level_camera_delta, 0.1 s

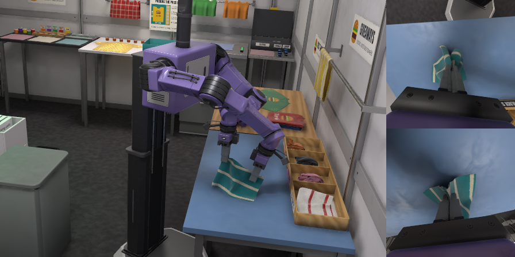R 301 839 1594, -24 97 8, -30 0 -95, 6. L 180 777 1631, 0 100 0, 36 0 93, 4. Base. Camera 1709, 2 37 93, 100 -6 0

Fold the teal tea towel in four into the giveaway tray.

R505466498496500490498 L500482500500497500501
